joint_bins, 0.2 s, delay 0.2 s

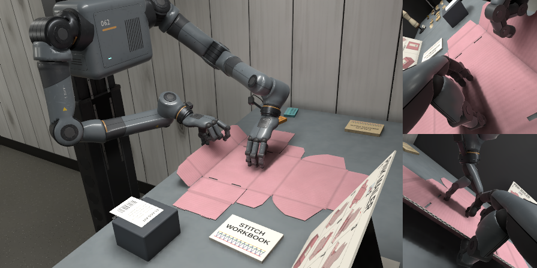R joints 3 15 -65 99 -53 -65 82, 440 53 48, 44 3 -90, 89 3 45, 28, tips 18 15 108, 27 76 109, 6 44 75, -13 40 66. L joints 37 31 -41 78 78 -66 -58, 576 83 18, 1 -1 -100, -5 100 -1, 70, tips 16 -2 123, 27 -89 125, 6 -87 124, -16 -91 121. Torso joints 692. Base. Camera 1089 -875 627, -55 72 -43, 81 58 -8

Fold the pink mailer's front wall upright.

133 139 138 135 143 133 123 71 128 128 128 128 128 128 128 128 128 128 128 128 128 128 128 127 128 128 128 181 128 128 128 128 128 128 128 128 128 128 128 128 129 128 128 128
